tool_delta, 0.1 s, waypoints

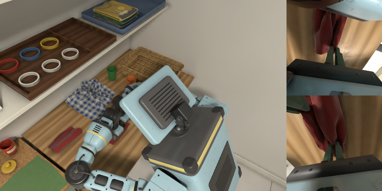R -70 1044 691, 0 100 -1, -82 0 57, 10. L -100 1017 583, 1 100 -1, 83 -1 -56, 7. Base. Camera 1867, 5 74 67, 100 -7 0

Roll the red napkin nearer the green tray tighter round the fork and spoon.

R500500504501500501497 L500499500500500500501 B500499500
